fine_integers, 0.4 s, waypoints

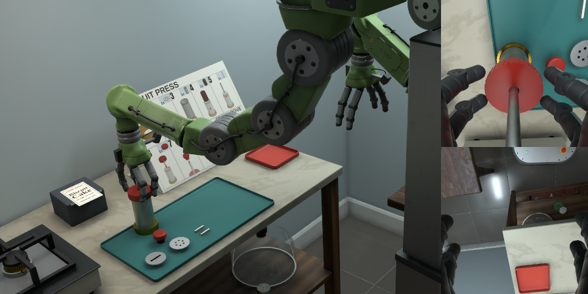R 324 -215 220, 0 0 -100, 0 100 0, 126, tips 18 -74 147, 18 74 147, -18 74 147, -18 -74 147. L 592 356 129, 0 0 -100, -100 -2 0, 62, tips 19 39 146, 18 -39 146, -18 -39 146, -18 39 146. Base. Camera -708 996 947, 73 -51 -45, -61 -78 -10
32367,-21518,22001,4,-31397,5,12610,1842,-7383,14668,1842,7365,14673,-1842,7365,14673,-1842,-7364,14674,59169,35560,12877,22376,-22008,-22,6199,1905,3877,14611,1842,-3922,14613,-1842,-3921,14629,-1842,3878,14622,0,0,0

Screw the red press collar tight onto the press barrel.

32375,-21526,21992,4,-31406,10,12610,1842,-7381,14668,1842,7362,14674,-1842,7362,14675,-1842,-7362,14674,59170,35522,12849,27666,-14848,-3,4499,1805,3077,14610,1842,-2852,14565,-1842,-2803,14581,-1842,2813,14575,-13,15,1
